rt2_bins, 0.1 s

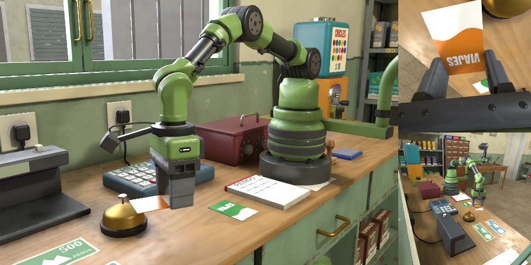R 426 13 877, 1 0 -100, -37 -93 -1, 53. Camera 801 429 1107, -70 -67 -22, -69 72 0

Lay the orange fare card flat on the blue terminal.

0 117 119 135 127 128 113 127
